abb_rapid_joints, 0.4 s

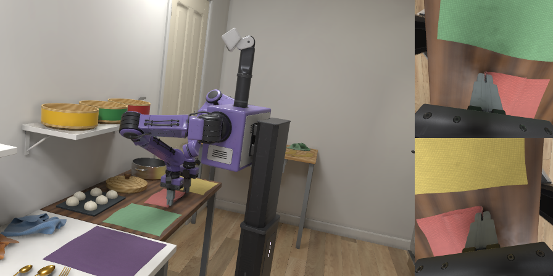R joints 108 24 35 123 -91 -49 11, 338 -128 826, 0 0 -100, -99 -17 0, 2. L joints 89 30 54 125 -94 -72 41, 303 83 825, 0 0 -100, 99 16 0, 2. Torso joints 812. Base. Camera -567 1549 1457, 43 -88 -18, -88 -45 11
T_ROB_R: MoveAbsJ [107.7,24.1,35.4,123.3,-90.7,-49.4,10.6], vmax, fine, tool0;
T_ROB_R: g_MoveTo 2.0;
T_ROB_L: MoveAbsJ [89.2,29.8,53.6,124.7,-93.7,-71.7,40.6], vmax, fine, tool0;
T_ROB_L: g_MoveTo 2.0;
Set_torso [812.1];
Set_base [0.0,0.0,0.0];

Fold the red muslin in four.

T_ROB_R: MoveAbsJ [105.3,24.2,35.2,123.4,-94.2,-49.7,13.1], vmax, fine, tool0;
T_ROB_R: g_MoveTo 0.6;
T_ROB_L: MoveAbsJ [87.4,28.8,52.7,124.2,-96.3,-70.9,42.1], vmax, fine, tool0;
T_ROB_L: g_MoveTo 1.3;
